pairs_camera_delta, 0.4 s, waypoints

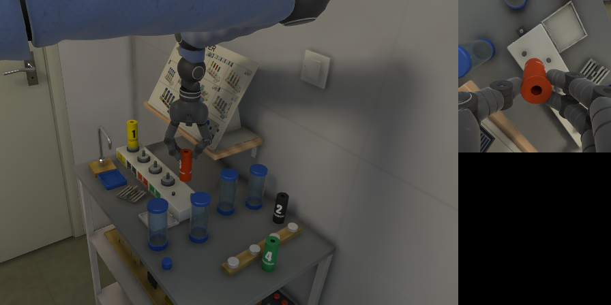R -129 -1 1177, -11 86 51, -99 -8 -8, 25, tips 0 -25 176, 15 23 178, -15 23 178. Base. Camera 814, 8 -86 -51

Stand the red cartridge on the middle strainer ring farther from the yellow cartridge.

position x=-97 y=-63 z=+86 rotation rx=+0.0 ry=+1.2 rz=+1.1 grip=-15 thumb thumb_x=+0 thumb_y=+17 thumb_z=-6 index index_x=+0 index_y=-15 index_z=-5 middle middle_x=+0 middle_y=-12 middle_z=-4 | base forward=+0 left=+0 turn_left=+0.0
